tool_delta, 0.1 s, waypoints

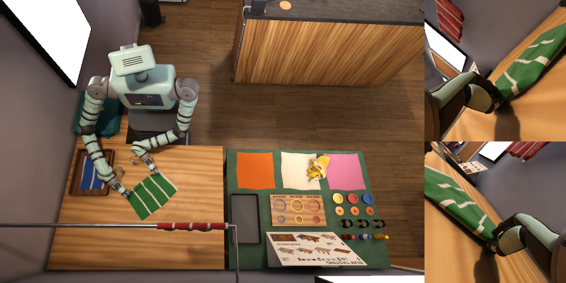R -456 1477 218, 32 88 -35, 59 -47 -65, 0, tips 13 33 103, 18 44 104, 2 40 105. L -301 1478 360, 32 88 -35, -59 47 65, 0, tips 14 -36 102, 18 -47 104, 4 -46 104. Base. Camera 1495, 4 93 37, 100 -4 0

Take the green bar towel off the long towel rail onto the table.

R500500500500500500501t501512495i499493497m501494497 L499499501500500500500t500492497i499505497m500504498 B500500500
